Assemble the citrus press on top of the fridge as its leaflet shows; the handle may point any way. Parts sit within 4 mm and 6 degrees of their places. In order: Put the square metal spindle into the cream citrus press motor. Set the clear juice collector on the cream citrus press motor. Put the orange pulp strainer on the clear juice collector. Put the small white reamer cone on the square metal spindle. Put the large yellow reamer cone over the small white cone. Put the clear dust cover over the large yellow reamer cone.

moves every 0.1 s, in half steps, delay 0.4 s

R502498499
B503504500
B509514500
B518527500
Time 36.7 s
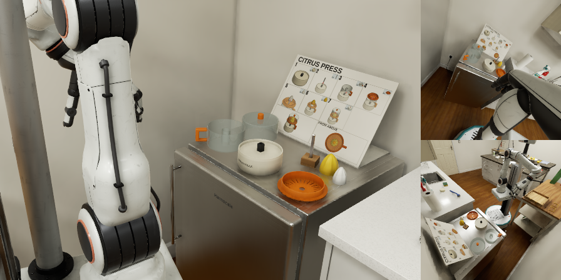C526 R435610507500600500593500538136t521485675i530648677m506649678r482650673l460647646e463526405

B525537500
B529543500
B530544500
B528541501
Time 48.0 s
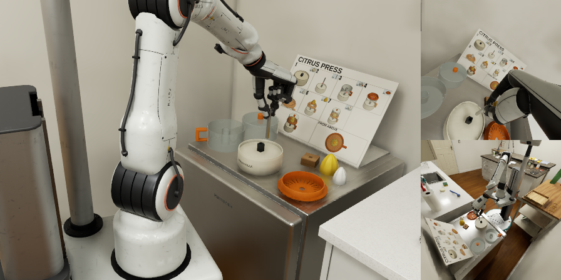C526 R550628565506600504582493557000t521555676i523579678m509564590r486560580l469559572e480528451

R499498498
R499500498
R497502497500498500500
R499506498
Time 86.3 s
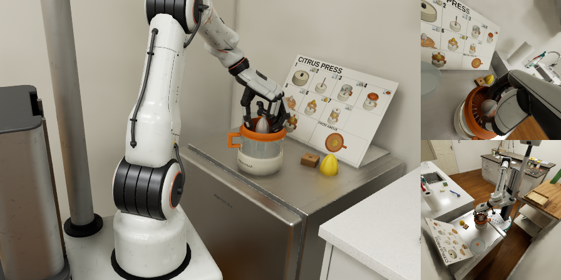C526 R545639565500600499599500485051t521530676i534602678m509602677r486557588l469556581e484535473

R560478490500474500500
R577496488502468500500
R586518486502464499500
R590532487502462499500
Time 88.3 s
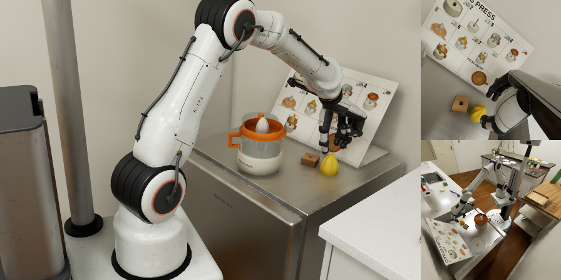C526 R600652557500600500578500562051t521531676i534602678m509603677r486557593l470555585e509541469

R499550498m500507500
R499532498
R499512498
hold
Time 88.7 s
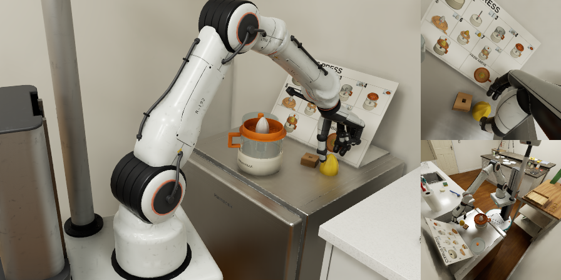C526 R600661558500600500578500562065t521524677i534610678m509610678r486557593l470555585e512544472

R499498496500500500500
R499498498
Rt501505500i500497500m500498500
Rt501507500i500495500m500495500
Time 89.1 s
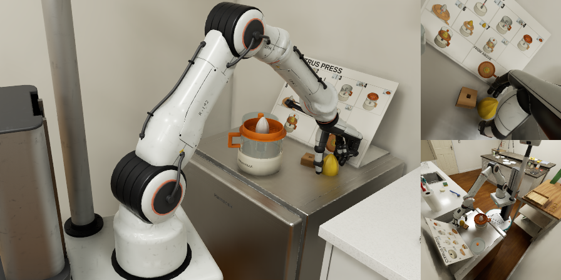C526 R600669558499600500578500562078t521517677i534616678m509617678r486557593l470555585e515546474

Ri500495500
Rt500504500i500495500m500495500
Rt500503500i500495500m500495500
Rt500503500i500495500m500495500
Rt500503500i500495500m500496500
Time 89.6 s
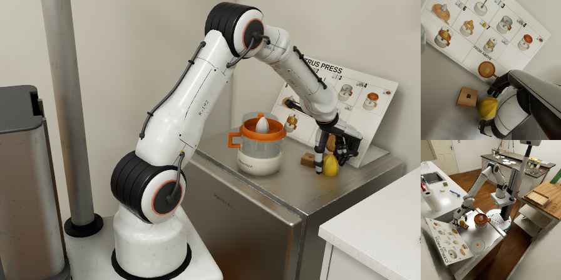C526 R600669558499600500578500562072t521520677i534613678m509615678r486557593l470555585e515546474

Rt500504500i500495500m500496500
Ri500495500m500496500
Rt499504500i500495500m500496500
Rt499504500i500495500m500496500
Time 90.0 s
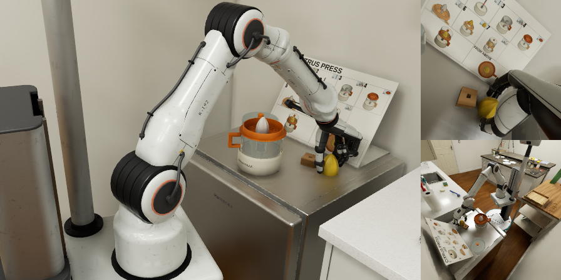C526 R600669558499600500578500562061t522525677i534607678m509608678r486557593l470555585e515546474

Rt500499500i499500500m500496500
Rt500501500i499499500m500500501
Rt501507499i499496499m500499499r500500499l500500499
Rt501514498i500493499m500496499r500500496l501500496
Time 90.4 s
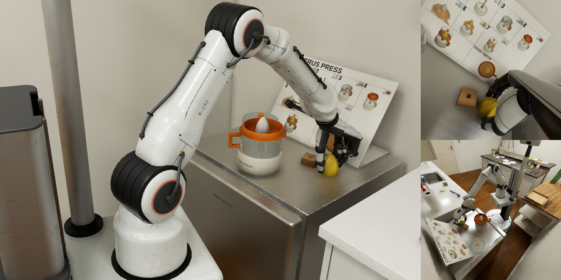C526 R600669558499600500578500562053t522528677i534602678m509604678r486557593l470555585e515546474

Rt501517497i500492498m500494498
Rt501515497r500500496l501501496
Rt501515497i499491498m500493498r500500496l501501496
Rr500501496
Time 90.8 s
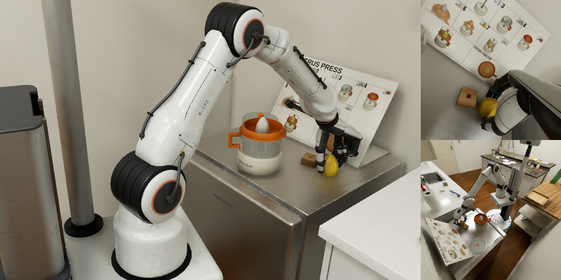C526 R600669558499600500578500562052t521528677i533601678m509602678r486557593l470555585e515546474

R500494498r500501496l501501497
R499472498t502515497r500501496l500501497
R497446497
R488424499r500501496l500501497
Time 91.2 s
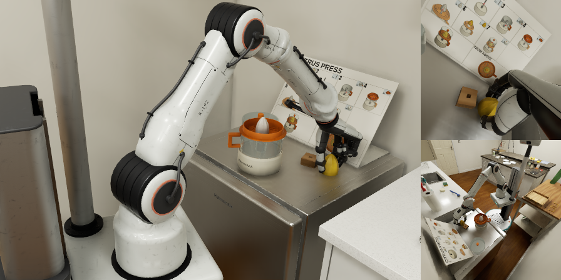C526 R600669558499600500578500562049t521531676i534600678m509602678r486557589l470556580e515546474

R473416500
R454412503500502500500
R439412505498504500500m499492498r499502499l500501498
R428416507498504500500
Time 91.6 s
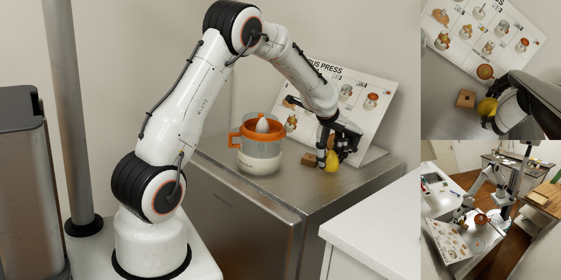C526 R600664558500600500578500562049t521531676i534600678m509601678r486557583l470558575e513544472

R422422507
R416428506498504501500m500493498r500502499
R412434507498504501500
R405440509500504502500
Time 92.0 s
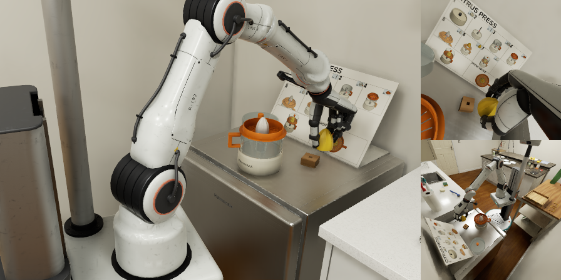C526 R591645559500600501580499561048t521531676i534600678m509601678r486558580l469559573e502537466

R403446509500504502500
R405464507498504501500
R409480508498504501500
R422506507498504501500
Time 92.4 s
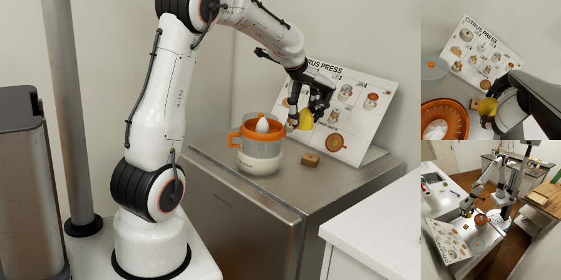C526 R574630561501600500581499558048t521531676i534599678m509601678r486561579l469559572e490531459

R443528504
R468544502
R485544501
R494526499
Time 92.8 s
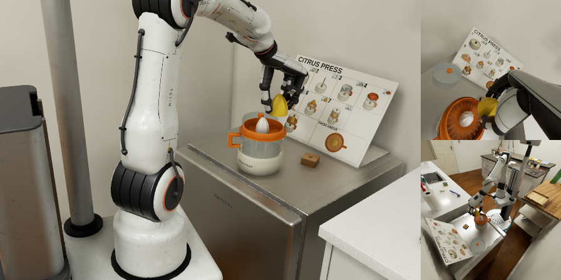C526 R553621563502600500583498555048t521531676i534599678m509601678r486561579l469559572e481528452

hold
hold
hold
R500506498500502502500
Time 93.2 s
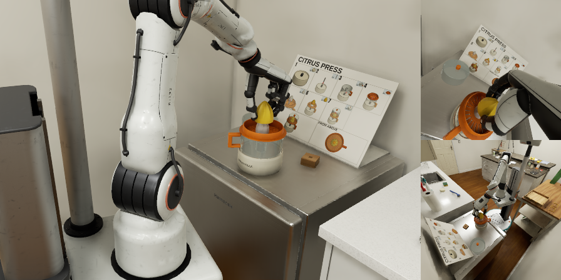C526 R545629565502600499584499554048t521531676i534599678m509601678r486561579l469559572e481528453

R500514498
R500520498
R500520498
R500518498
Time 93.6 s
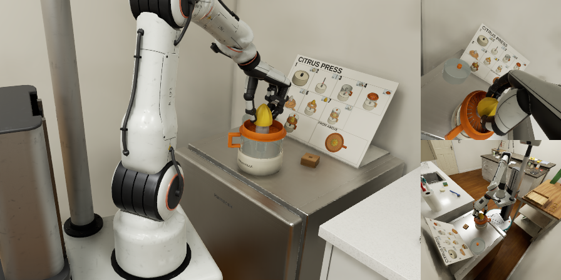C526 R545630564501600499584499554048t521531676i534599678m509601678r486561579l469559572e481528453

R500516498
R499514498
R499514498
hold
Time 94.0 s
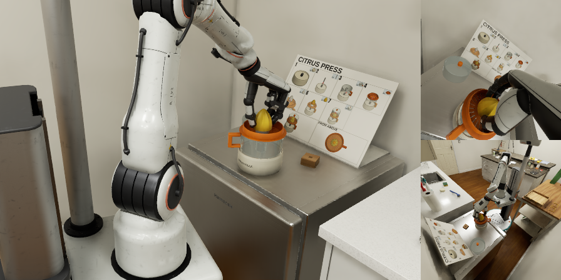C526 R545635565501600499584500554048t521531676i534599678m509601678r486561579l469559572e482529455

hold
hold
Rt502512498i499493499m500495498
Rt501504500i500498500m500498500
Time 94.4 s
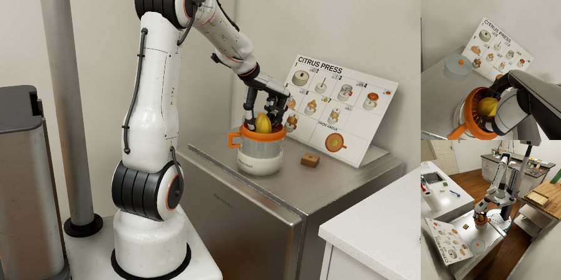C526 R545638565501600499584500554048t521531676i534599678m509601678r486561579l469559572e482529457

Rt500499500i500501500m500501500
Rt500499500i500501500m500501500
Rt500498500i500502500m500502500
Rt500498500i500502500m500503500
Rt500498500i500503500
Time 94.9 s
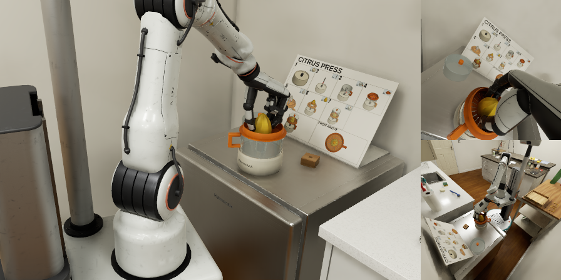C526 R545638565501600499584500554049t522530676i534600678m509601678r486561579l469559572e482529457

Ri500504500m500502500r500499502l500499502
hold
Rr500497508l500499506
R501494496i499500500r500498506l502496506
R501476496r500496506l501498508
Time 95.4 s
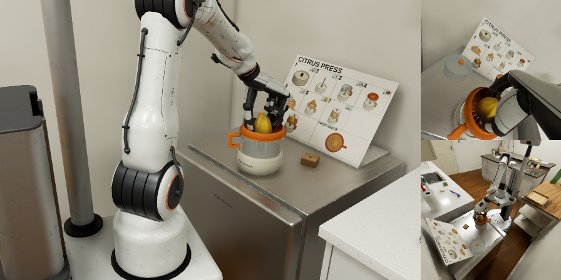C526 R545639565501600499584500554055t521527677i534603678m509605678r486561579l469559572e482529457

R499456498r500498505
R500440502t500501500l500501504
R500438508r500500503l501500503
R502446525r500501502
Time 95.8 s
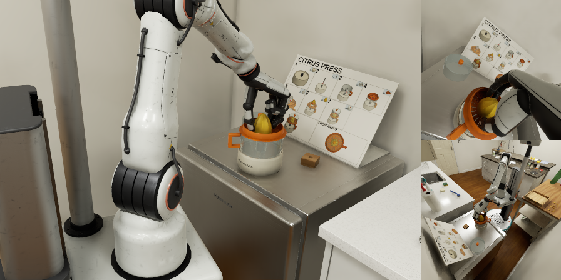C526 R545638564501600499584500554058t521526677i534606678m509606678r486558587l469556578e482529457

R503464544r500501502
R508484568r500501502
R509500587
R510518591
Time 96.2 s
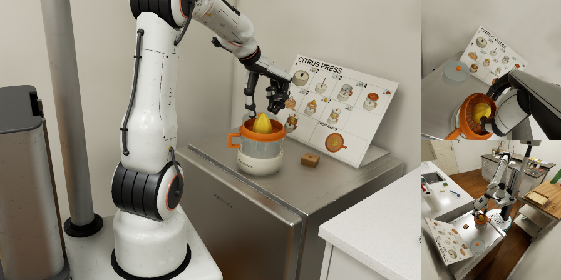C526 R545625566501600499585500553057t521527677i533605678m509606678r486556592l470556584e481528453

R510528593
R510534591
R509538589
R509544587
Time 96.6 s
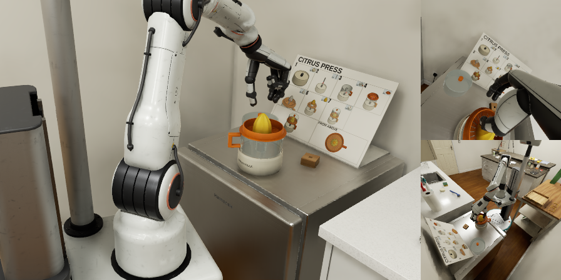C526 R547623583500600498585501553057t521527677i533605678m509606678r486557594l470556585e485532465

R510546585
R509548581504500499500
R508550574
R506546557
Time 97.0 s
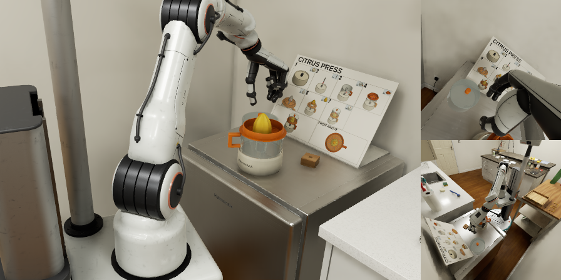C526 R549631601500600497585501553057t521527677i533605678m509606678r486557594l470556585e490543484

R504534534
R502514515
hold
hold
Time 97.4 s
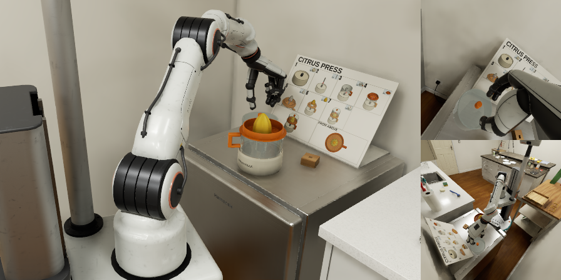C526 R551643621499600497585502553057t521527677i533605678m509606678r486557594l470556585e494558501

hold
R499514498502500500500t500503500i500497500m500497500
R497530497t500505500i500495500m500495500
R497532497502500500500i500495500
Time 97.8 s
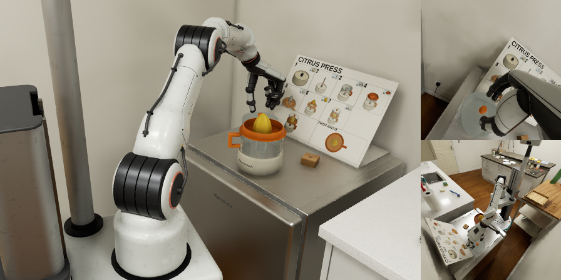C526 R552647624500600498584501553057t521527677i533605678m509606678r486557594l470556585e495564505

R499522498t500504500i500496500m500496500
R499510496t500502500i500498500m500499500
R499502496t500506499i500496499m500497499r500500497l500500498
Rt499500500i500499500m500499500r499500500l500499500
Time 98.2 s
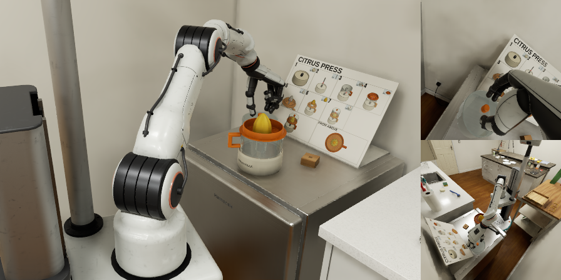C526 R551651624500600499584500554050t522531677i533602678m509602678r486557594l470556585e495564505

Rt500505499i500497499m500497499r500500499l500500499
Rt500500501i500499501m500499501r500500502l500500501
Rt500503500i500496500m500496500
Rt500503501m500496501
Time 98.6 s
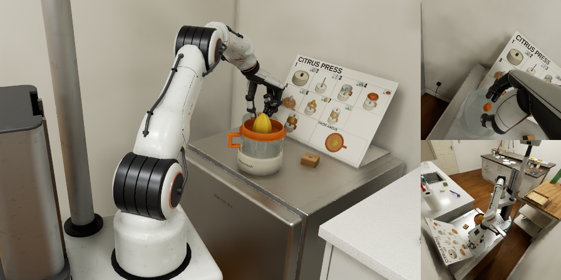C526 R551654624500600500584500553044t522534676i533598678m509599678r486557593l470556584e495564505

Rt500504500i500494500m500495500
Rt500504500m500495500
Rt500505500i500495500m500495500
Ri500494500m500495500
Rt500504500i500495500m500495500
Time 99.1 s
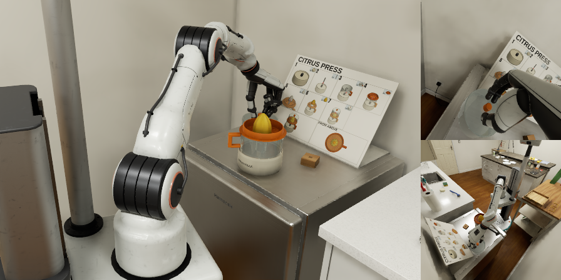C526 R551654624500600500584500553037t522537677i533595678m509596678r486557594l469556584e495564505

Rt500505500i500495500m500495500
Rt499505500i500494500m500495500
Rt499505500i500494500m500495500
Rt500499500i500497500m500495500
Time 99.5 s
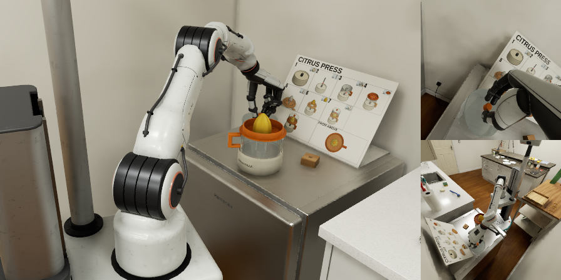C526 R551654624500600500584500554026t522542677i533589678m509589678r486557594l469556585e495564505

Rt501507498i499497499m500497499r500500499l501500499
Rt501515495i499495497m499495497r500500496l501501496
Rt502522493i499492497m499493496
Rt502520494r500500496l501501496
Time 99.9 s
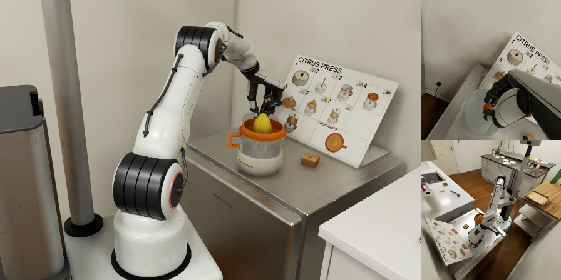C526 R551654624500600500584500554014t521547677i534582679m509583678r486557594l469556585e495564505

Ri498491497m500492496r500500496l501501497
Rm500491496r500500496l501501497
Rr500501496l500501497
Rr500501496l500500497
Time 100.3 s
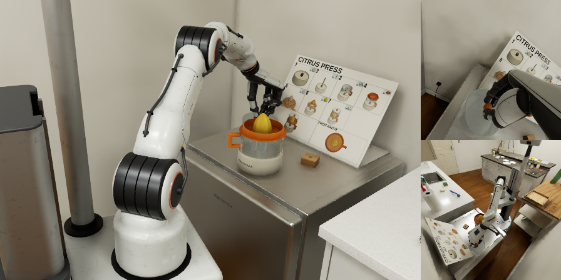C526 R551654624500600500584500553011t522549676i534581678m509582678r486557591l470556581e495565505

Rr499501496l500501497
R499492498
R499472496r499501497l500501497
R500448494
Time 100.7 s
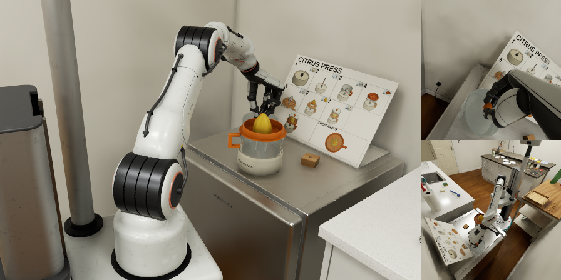C526 R551654624500600500584500554010t522550676i534580678m509582678r486557587l470557578e495564505

R499420485
R498406477r500502499
R494400466
R493402453
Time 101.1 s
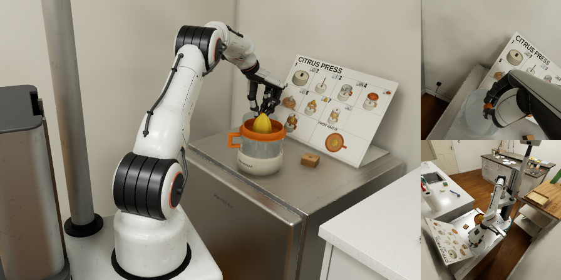C526 R551652624500600500584500554010t522550676i534580678m509582678r486558582l469559574e495564505

R494412443r500502499
R496416435
R493424428
R491428419
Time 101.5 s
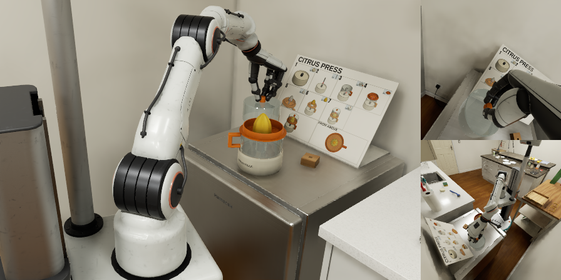C526 R551636621500600501585500553010t522550676i534580678m509582678r486559580l469559573e494556499

R491436413498500501500
R490446409
R491460405497500503500
R490470401
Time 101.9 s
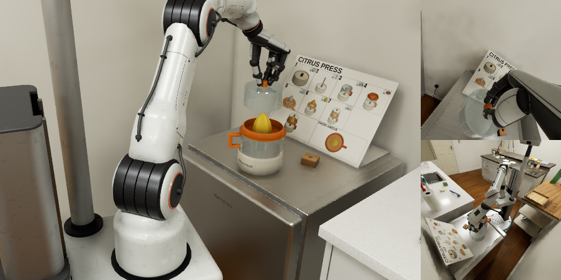C526 R550615607500600501584499554010t522550676i534580678m509582678r486561580l469559572e490543486

R491488403
R492508409
R492532426
R495544447
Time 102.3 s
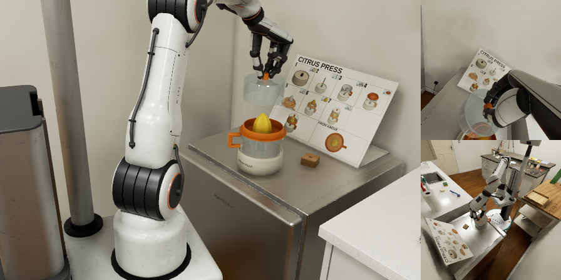C526 R547604587499600501584500554010t522550676i534580678m509582678r486561580l469559572e485533467

R498550468
R500542484
R500524492
R499506496
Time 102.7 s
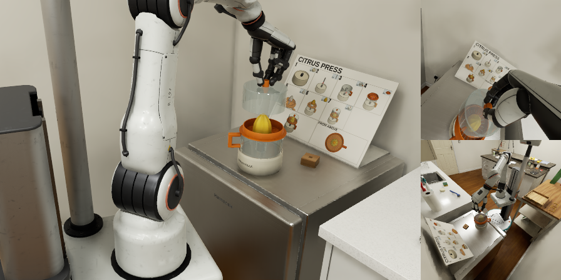C526 R545605569499600501584500554010t522550676i534580678m509582678r486561580l469559572e480528451

hold
hold
R500504498
R500512498500500498500
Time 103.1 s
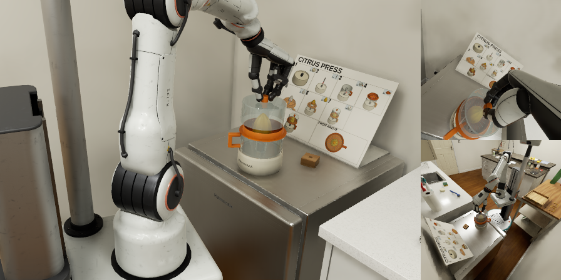C526 R545614564498600500584501554010t522550676i534580678m509582678r486561580l469559572e479527449

R499522498
R499524498
R500522498
R500518498
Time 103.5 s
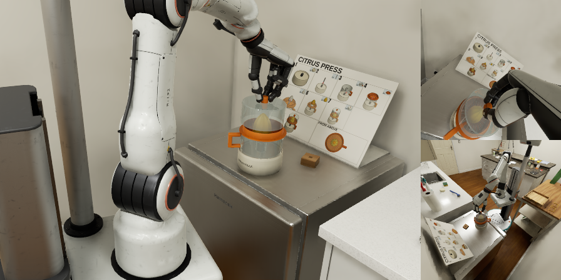C526 R545615564499600500584501554010t522550676i534580678m509582678r486561580l469559572e479527449

R499510496
hold
hold
R500498498
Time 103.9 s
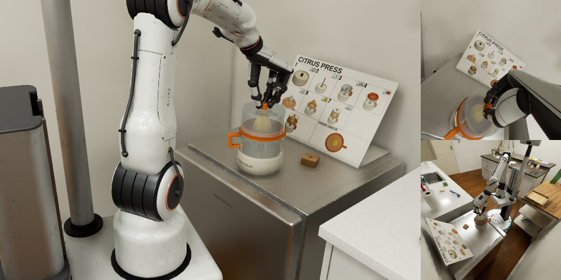C526 R545620565499600500584501554010t522550676i534580678m509582678r486561580l469559572e480528451

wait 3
R500500498
hold
R500498498
hold
hold
Rt501509498i499496499m500495498
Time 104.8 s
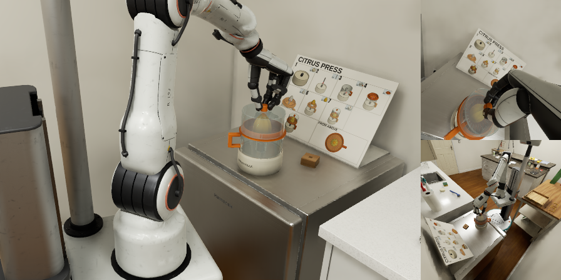C526 R545622564499600500584500554010t522550676i534580678m509582678r486561580l469559572e480528451

Rt500501500i500499500m500499500
Rt500499500i500501500m500501500
Rt500499500i500502500m500502500
Rt500498500i500502500m500503500
Rt500498500i500503500m500503500
Rt500491500i500511500m500509500r500497504l500500503
Rt500487500i500516500m500513500r500496505l500498504
Rt500490500i500513500r500497509l501497508
Rm500506500r500499505l501498507
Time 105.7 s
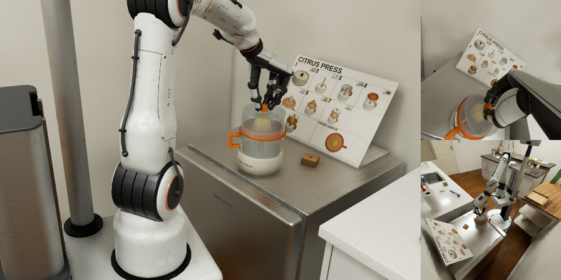C526 R545621564499600500584500554015t522547677i534583678m509584678r486561580l469559572e480528451

Rr500500504
Rr500500503l500500502
Rl500500503
Rr500500503
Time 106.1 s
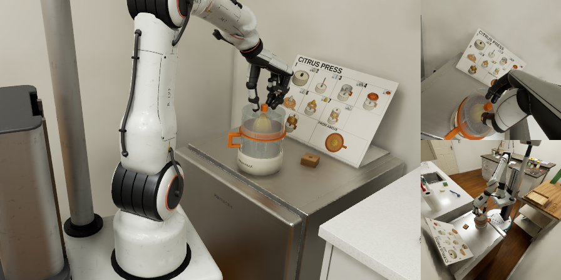C526 R545622565499600500584501554037t522537677i534595678m509595678r486558584l469557576e480528451

R499488496r500500503l501500502
R498468493
R488448481
R477436461
